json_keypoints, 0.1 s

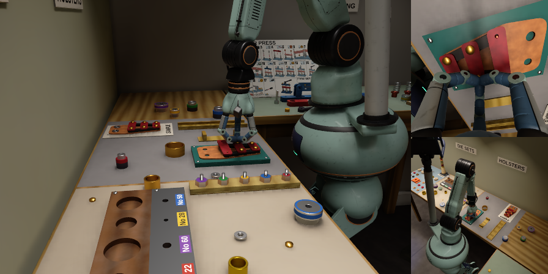R 248 142 33, 0 0 -100, 88 -48 1, 0, tips 0 -7 130, 7 4 130, -6 4 130. Base. Camera 215 1077 379, 13 -93 -33, -99 -13 0
{"arm": {"points": [247.2, 142.0, 153.2, 239.0, 146.4, 33.1, 256.5, 136.9, 33.2], "thumb": [0.0, -7.1, 129.7], "index": [6.7, 4.2, 130.4], "middle": [-6.5, 4.2, 130.1]}, "base": [0.0, 0.0, 0.000]}

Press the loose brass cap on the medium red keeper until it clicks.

{"arm": {"points": [246.6, 142.0, 160.6, 228.2, 152.0, 40.5, 266.2, 131.2, 40.7], "thumb": [0.0, -19.2, 132.2], "index": [16.7, 9.9, 132.3], "middle": [-16.4, 9.9, 132.1]}, "base": [-0.1, -0.1, 0.000]}
